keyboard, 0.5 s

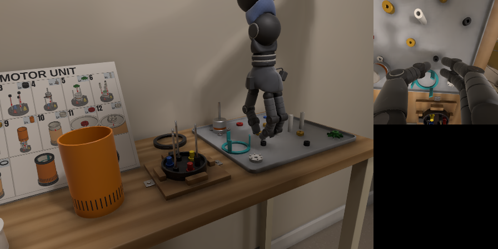R 196 252 651, 1 100 0, 43 0 -90, 22, tips 0 -23 176, 15 22 178, -15 21 178. Base. Camera 307, -2 32 95, 100 7 0

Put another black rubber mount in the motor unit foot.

> f14
